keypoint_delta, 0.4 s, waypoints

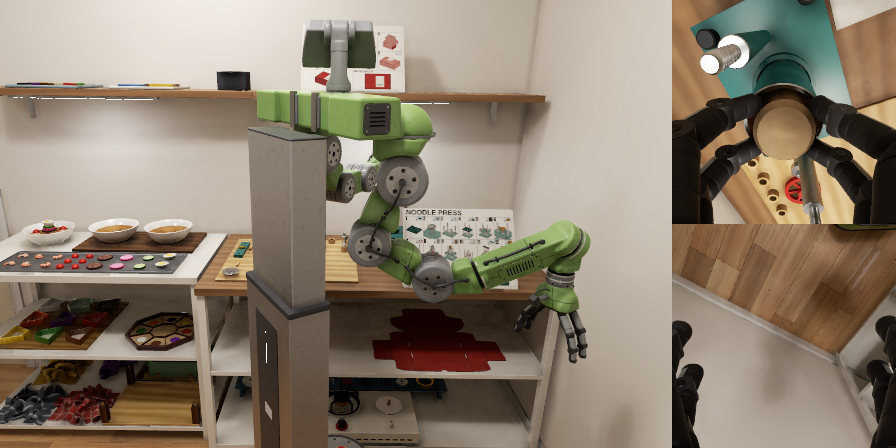R 520 596 984, 0 100 0, -51 0 86, 126, tips 18 -74 147, 18 74 147, -18 74 147, -18 -74 147. L 237 500 1870, 0 100 0, -38 0 -92, 33, tips 18 25 146, 18 -24 146, -18 -24 146, -18 24 146. Base. Camera 1522, 0 30 95, 100 -1 0

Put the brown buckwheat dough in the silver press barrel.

R499500500501499501501499501 L499499501495501484507501513t500510500i500488500m500488500r500510500 B501500500
